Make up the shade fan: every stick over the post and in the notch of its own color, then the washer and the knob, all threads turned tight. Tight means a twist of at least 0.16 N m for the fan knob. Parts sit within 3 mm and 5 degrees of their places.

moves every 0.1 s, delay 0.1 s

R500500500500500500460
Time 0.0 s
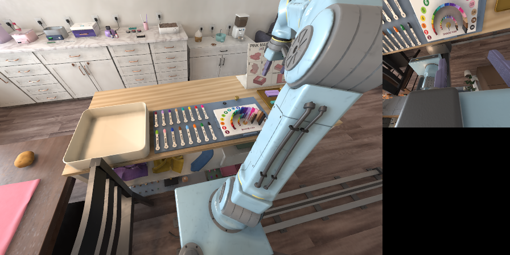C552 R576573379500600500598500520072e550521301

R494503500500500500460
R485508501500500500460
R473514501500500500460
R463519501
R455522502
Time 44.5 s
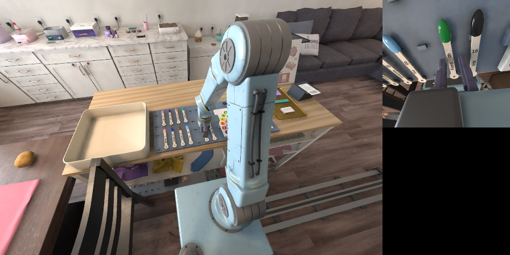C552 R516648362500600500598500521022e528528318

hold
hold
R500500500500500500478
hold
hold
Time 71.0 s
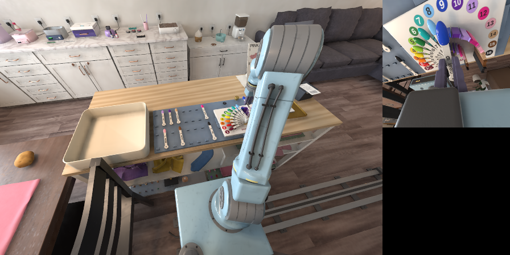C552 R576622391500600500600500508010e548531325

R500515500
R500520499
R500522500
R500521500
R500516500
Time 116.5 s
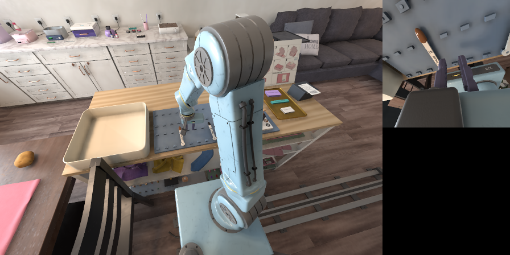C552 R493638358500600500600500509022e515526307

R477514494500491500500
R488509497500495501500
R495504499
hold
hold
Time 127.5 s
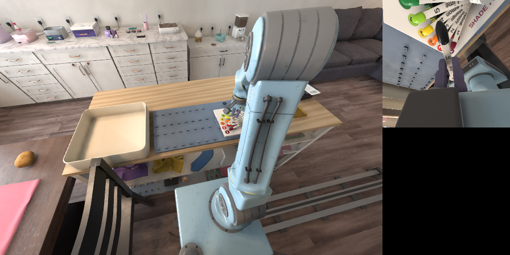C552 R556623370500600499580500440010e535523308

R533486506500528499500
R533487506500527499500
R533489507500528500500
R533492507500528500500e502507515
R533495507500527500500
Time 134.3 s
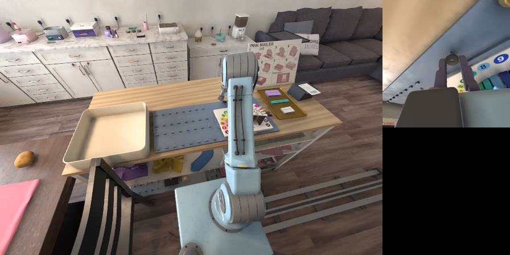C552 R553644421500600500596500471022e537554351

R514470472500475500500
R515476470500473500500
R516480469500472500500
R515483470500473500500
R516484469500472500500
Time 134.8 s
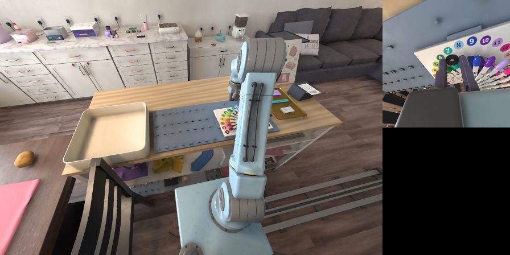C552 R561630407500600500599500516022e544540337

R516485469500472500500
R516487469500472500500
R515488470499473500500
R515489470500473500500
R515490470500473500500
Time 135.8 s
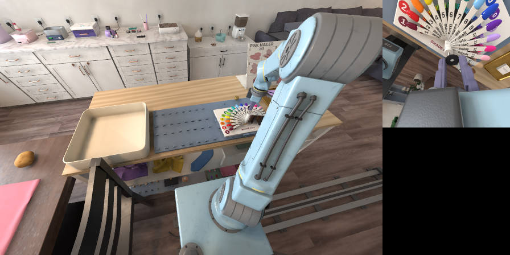C552 R576618376500600500542500591022e553525310

hold
R500500500
hold
R500501501
R501507501
R501512501
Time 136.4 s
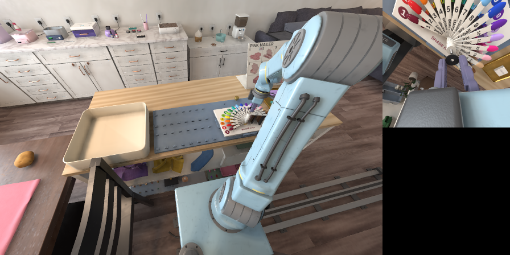C552 R577619374500600500537500593022e554524309

R501512500
R500509500
R500507500
R500507500
R500507500
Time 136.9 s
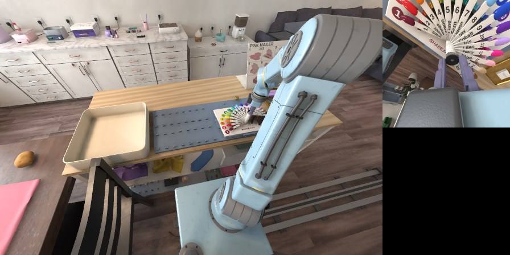C552 R578624374500600500537500593022e555526311

R500509500
R500505500
R500503500
hold
hold
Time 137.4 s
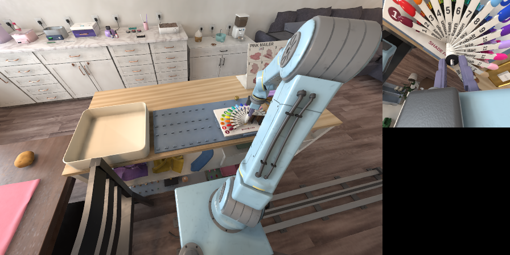C552 R578627374500600500537500593022e556526313

hold
R500500500500499500510
hold
hold
hold
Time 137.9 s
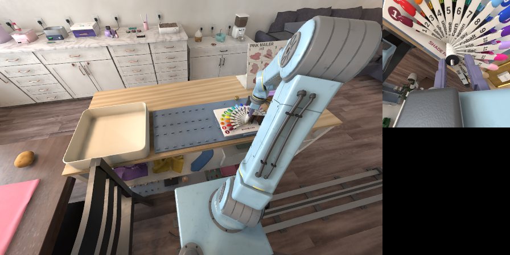C552 R578627374500600500537500593032e556526313

R500495500
R500487500
R500477504500499500500
R500469512499497500500
R500471525499493500500
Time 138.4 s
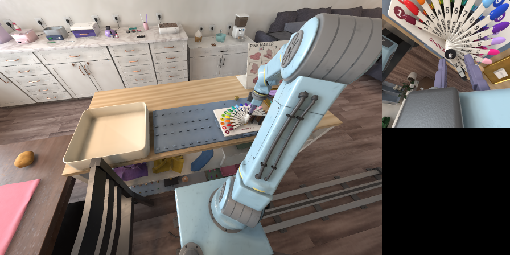C552 R578620376500600500536500593032e555525311

R500482540500489500500
R501496550500487500508
R501507554500485500500
R501516553500485500500
R501522550500486500500
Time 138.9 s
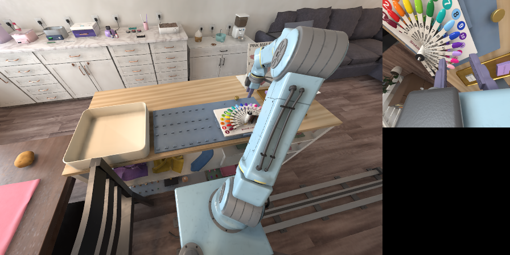C552 R578616399500600499513501599040e558532324

R501526548500487500500
R501531547501487501500
R501534542501489501500
R501536536501491500500
R500535527500493500500
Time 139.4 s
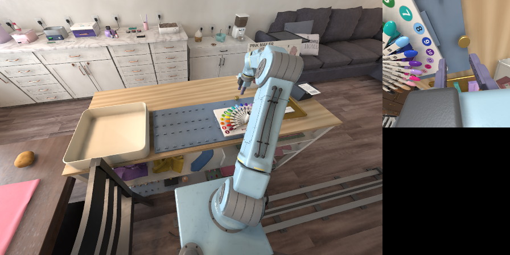C552 R579631424500600499491501600040e563552346

R500528514500495500500
R500517505
R500506501
hold
R500500500
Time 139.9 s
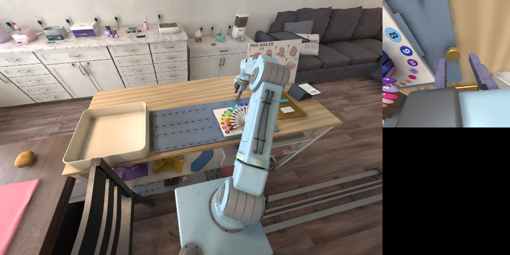C552 R579641429500600499485501599040e565563354

hold
R501505500500502500500
R501514499500506500500
R501517499500507500500e496504504
R500512501e496504504
R500505502
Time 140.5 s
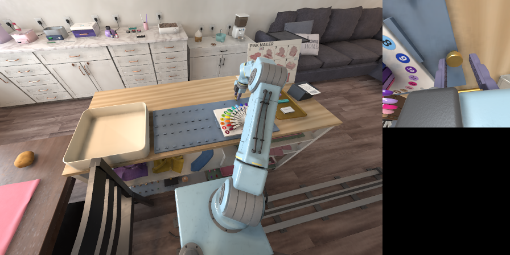C552 R579646429500600499492501600040e564564355

R501503501500500500460
hold
hold
hold
hold
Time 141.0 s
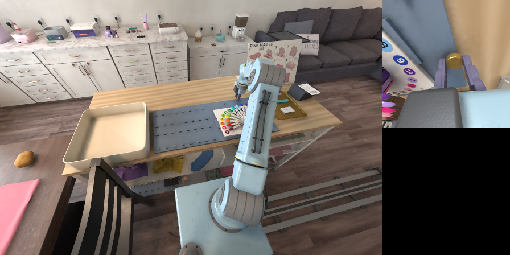C552 R579647430500600499492500600028e564565356

hold
R500498500
R500489498
R500479494500498500500
R500470482500494500500
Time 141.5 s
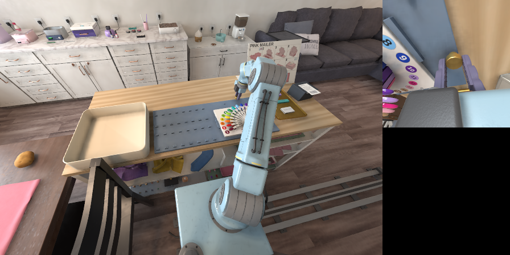C552 R579644429500600500492500600028e564564355

R501464469500491500500
R501464459500488500500
R501470455500486500500
R502474451500484500500
R502476449500484500500
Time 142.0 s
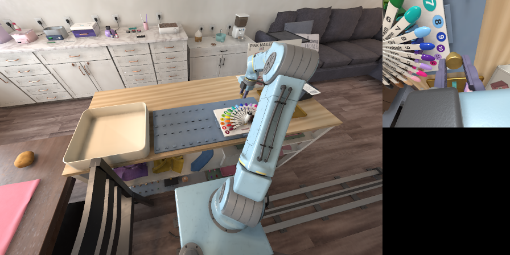C552 R580627410500600500471500596028e564545339

R501479449499484500500
R501481449499484501500
R501483451499485501500
R502487455500486500500
R501493467500489500500
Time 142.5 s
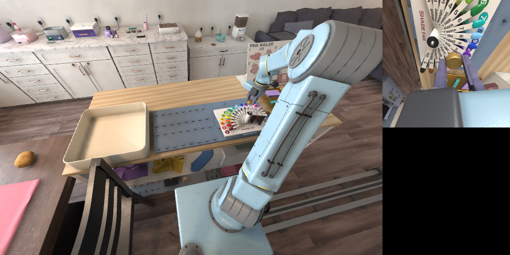C552 R580616383500600500444500583028e562529315

R501498478499493500500
R500500489
R500500497500499500500
hold
R500500500
R500501500
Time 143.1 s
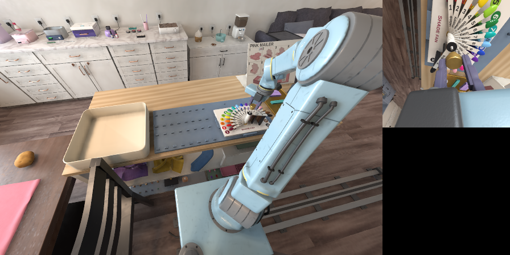C552 R581615375500600500437500577028e560525306

R500506500
R500512500
R500512500
R500509500
R500507500
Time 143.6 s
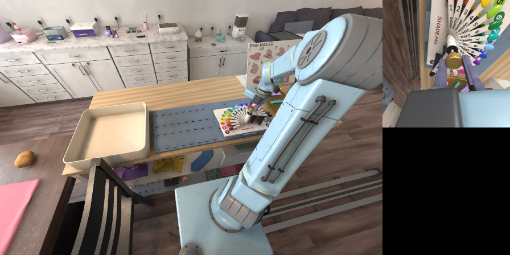C552 R581620374500600500437500577028e561525308

R500506500
R500505500
R500504500
R500503500
hold
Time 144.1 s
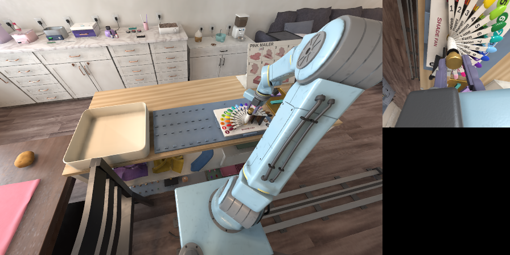C552 R581622374500600500437500577028e562526309

hold
R499502500500513500500
R497502499500527500500
R496502499500539500500
R495502499500547500500
R494502500500550500500
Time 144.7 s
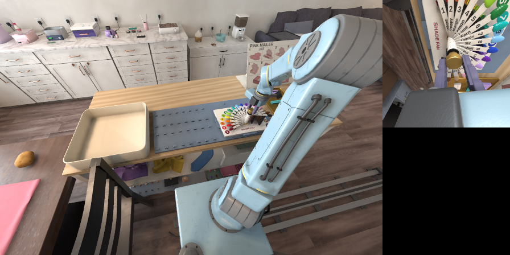C551 R580622374500600500468500595028e559526309

R494501501500552500500
R495501502500552500500
R495501504500551500500
R496501505500552499500
R497501506500553499500
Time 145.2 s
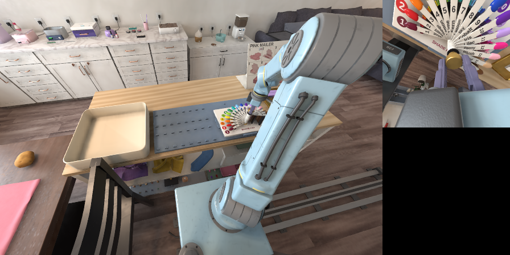C551 R577622374500600500558500581027e554525311

R498501506500554500500
R499501507500555500500
R500501507500555500500
R502501507500555500500
R504501506499557500500
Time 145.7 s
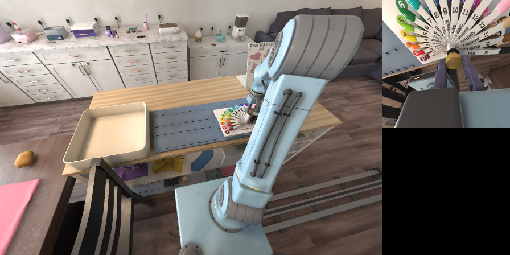C552 R575622377500600500600500495027e549526314

R505501506499558500500
R506501505500558500500
R507501503500557499500
R508501502499559499500
R509501500499559500500
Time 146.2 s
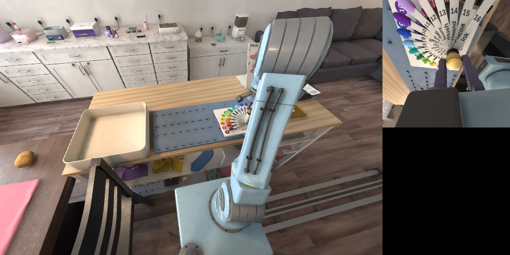C552 R577622380500600500545500411027e544528318

R509501499499559500500
R509501497499561500500
R508501496499559499500
R507501494499559500500
R505501493499560500500
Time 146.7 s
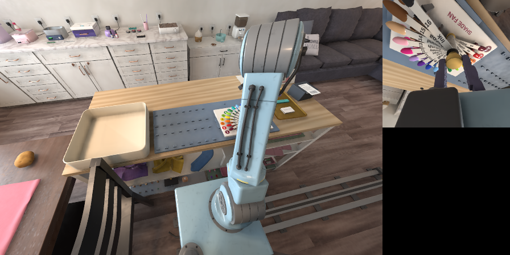C552 R580622380500600501440500420028e537530323

R504501492499559500500
R502501492499559500500e477510512
R500501492499560501500
R499501493499560501500
R498501494499555501500
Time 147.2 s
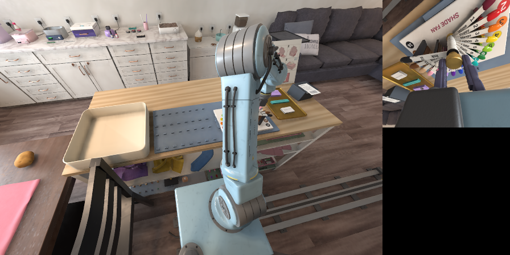C552 R582622376500600500402500518028e526534328

R497500495500546500500
R498500497500532500500
R499500499500515500500
hold
hold
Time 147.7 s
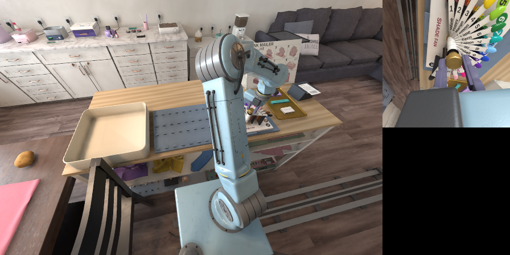C552 R581622374500600500437500578028e517540333

R500500500500500500512
hold
hold
hold
R500500501500498500500
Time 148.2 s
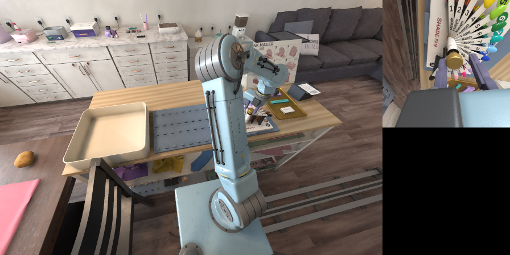C552 R581622374500600500437500578040e517540334

R502500501500487500500
R505500501500474500500
R506500503500458500500
R505500506501446500500
R503500508501441500500
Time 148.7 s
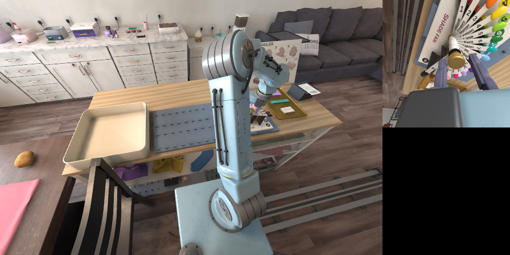C552 R582623375500600499413501549040e523537331

R501500509500441500500
R498500509500442500500
R496499508500440501500
R495499507500441501500
R493500506500441500500
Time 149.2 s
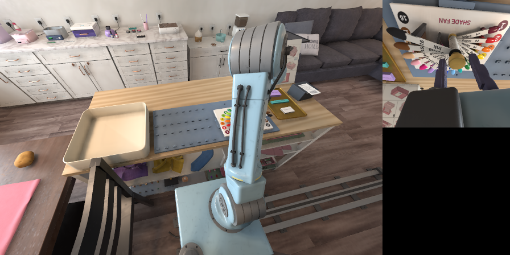C552 R582622379500600500418500443040e535532326

R492500504500441500500
R491500502500441500500
R491500500500441500500
R490500498500440500500
R492500496500442501500
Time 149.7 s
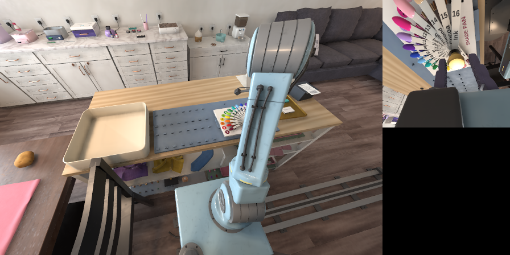C552 R578622381500600500515500401040e542529321

R492500495500443501500
R494500493500443500500
R495500492501443500500
R498500492500445500500
R500500492500446500500
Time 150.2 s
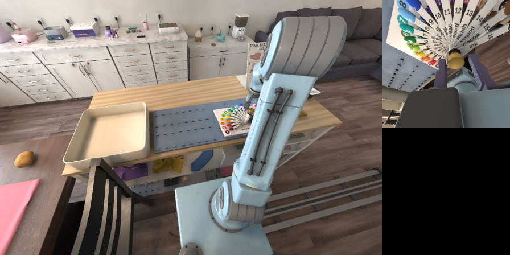C552 R574622378500600500594500467040e547526315

R501500492500446500500
R503500492500447501500
R504500493500448501500
R505500494501448500500
R506500495501448500500
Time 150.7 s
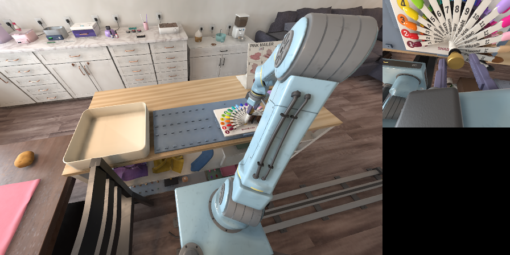C552 R575622374500600499579501562040e552525311

R507500496500448500500
R508500498500448500500
R508500500500448500500
R508500502500449501500
R507500503500452501496
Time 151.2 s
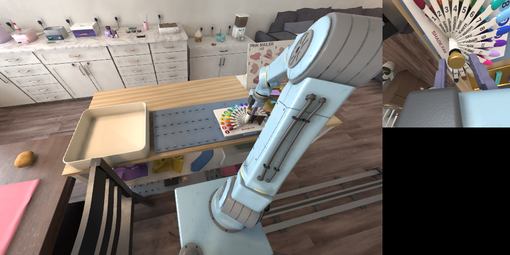C552 R579622373500600500493500600040e557525309

R504500505500460500500
R501500505500473500462
R500500503500488500500
hold
hold
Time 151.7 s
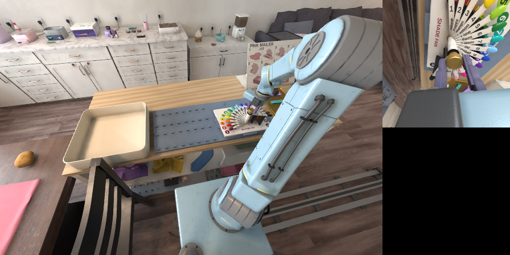C552 R581622374500600500437500578028e561526309

hold
R500500500500500500500
R500500500500506500500
R499500499500518500500
R497501499500531500500
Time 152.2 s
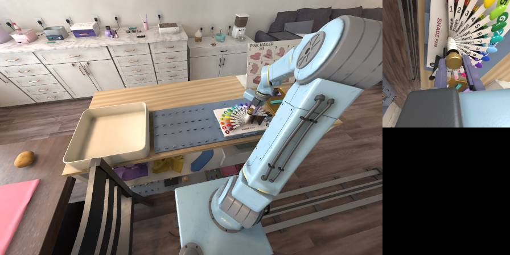C552 R581622374500600500439500579028e561526309

R496501499500542500500
R495501500500549499500
R495501501500552499500
R495501502500551500500
R495501503500552500500
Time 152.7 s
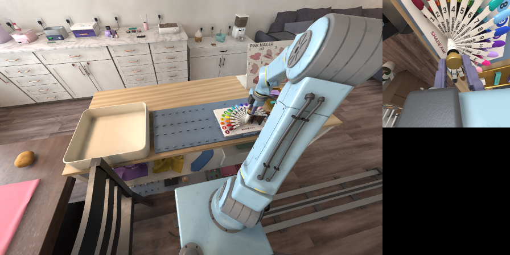C551 R578622374500600500512500599028e557525310

R496501504500553499500
R497501505500553499500
R498501505500553500500
R499501506500554500500
R500501506499554499500
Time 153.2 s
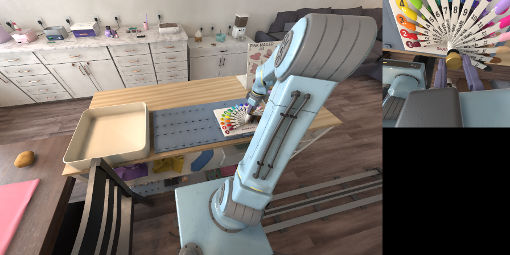C552 R575622375500600500589500546028e551525312

R501501506499555500500
R503501506500556500500
R504501506500557499500
R506501505499558500500
R507501504499558500500
